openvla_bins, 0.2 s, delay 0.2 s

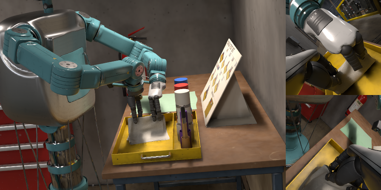R -27 93 1672, 8 100 4, 10 -5 99, 0, tips 15 35 125, 22 49 125, 2 49 126. L 50 86 1663, 10 99 4, 10 -5 99, 0, tips 16 -36 125, 22 -49 125, 3 -49 125. Base. Camera 595, -12 -96 -27

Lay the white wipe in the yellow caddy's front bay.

130 133 145 118 129 129 0 128 125 130 128 131 130 128 130 128 130 132 145 118 128 129 0 128 132 130 129 125 130 127 126 129 128 128 128
